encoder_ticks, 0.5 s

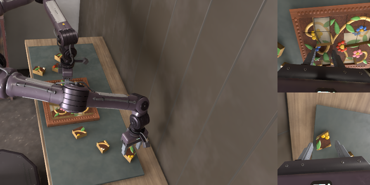R joints 94 34 -127 48 -65 25 7, 609 -398 64, 0 1 -100, -98 -18 0, 66. L joints 98 23 -111 105 -71 3 -21, 425 60 94, 0 0 -100, -21 -98 0, 48. Torso joints 788. Base. Camera 96 -1156 1245, 40 63 -67, 91 -38 18
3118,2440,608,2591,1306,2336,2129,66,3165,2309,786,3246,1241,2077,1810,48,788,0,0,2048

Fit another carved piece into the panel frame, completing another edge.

3119,2440,607,2595,1307,2330,2130,66,3145,2011,794,2979,1249,2149,1928,38,787,0,0,2048
